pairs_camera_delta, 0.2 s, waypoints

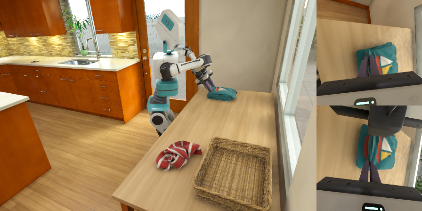R 505 -145 1883, 63 70 34, 72 -37 -59, 6. L 560 -197 1982, 60 75 27, 72 -37 -58, 8. Base. Camera 1558, -8 -90 -42

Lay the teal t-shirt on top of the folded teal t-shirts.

R: position x=-5 y=+2 z=+3 rotation rx=-0.3 ry=+0.2 rz=-0.1 grip=-2 | L: position x=-5 y=+3 z=+4 rotation rx=+0.1 ry=+0.1 rz=-0.1 grip=-2 | base forward=+0 left=+0 turn_left=+0.0
